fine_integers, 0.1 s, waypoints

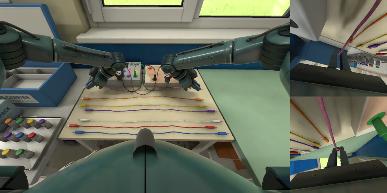R 494 -263 63, -2 -79 -61, 99 -10 10, 11. L 499 281 68, -3 80 -61, -99 -11 -9, 11. Base. Head 0 49. Camera 108 0 430, 66 0 -75, 0 -100 0
49424,-26268,6271,17829,15371,-7674,1060,49926,28093,6848,-17837,15303,7961,1054,0,0,0,9,8496

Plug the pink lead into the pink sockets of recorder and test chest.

50033,-26334,10393,20199,14973,-5912,0,50570,26505,12638,-20223,14796,6135,0,40,3,4,-6,8480
